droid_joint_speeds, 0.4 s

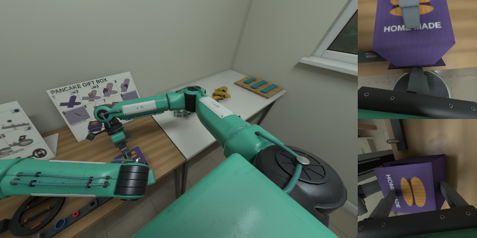R joints 80 19 -88 91 -69 99 -17, 479 -21 81, -54 0 -84, 84 0 -54, 93. L joints 86 9 -103 132 61 -95 -71, 354 -20 59, 36 0 -93, -25 -96 -9, 0. Torso joints 576. Base. Camera 123 -48 572, 59 -42 -69, -58 -82 0

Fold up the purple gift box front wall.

[0.00, 0.00, 0.00, 0.00, 0.00, 0.00, 0.00, 0.16, 0.00, 0.00, -0.01, 0.00, -0.03, -0.01, 0.02, 1.00, 0.000, 0.000, 0.000, 0.000]
